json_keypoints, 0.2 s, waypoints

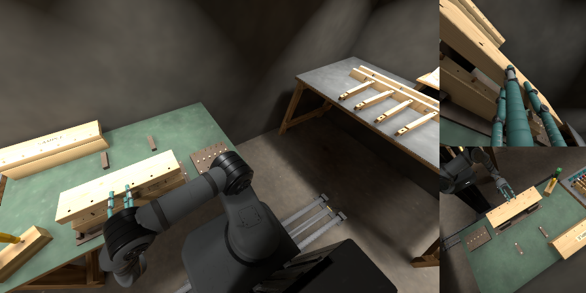R 463 351 182, 99 -1 -16, 16 0 99, 55. Base. Camera 8 133 866, 55 -30 -78, -48 -88 0
{"arm": {"points": [344.2, 351.8, 200.5, 456.9, 351.0, 144.7, 468.6, 351.2, 218.8]}, "base": [0.0, 0.0, 0.000]}

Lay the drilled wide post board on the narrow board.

{"arm": {"points": [343.1, 351.0, 198.4, 458.5, 350.0, 151.9, 466.1, 350.4, 217.6]}}
